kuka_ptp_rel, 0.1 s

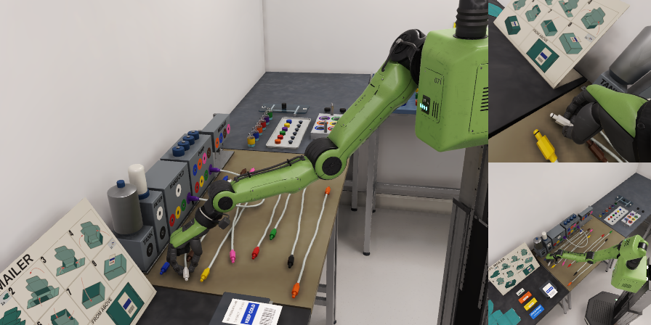R joints 39 1 45 -44 9, 699 -168 876, 5 8 -100, 99 -14 4, 11, tips 15 36 123, 23 63 125, 6 61 124, -10 41 60. Torso joints 829. Base. Camera 787 977 1720, -20 -88 -43, -97 25 -6

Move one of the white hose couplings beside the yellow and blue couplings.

PTP_REL {A1 0.03, A2 0.01, A3 -0.06, A4 0.03, A5 0.00}
GRIP(27.4)
SET_thumb({thumb_x 0.1, thumb_y -1.5, thumb_z 0.0})
SET_ring({ring_x 0.0, ring_y 0.4, ring_z 1.5})
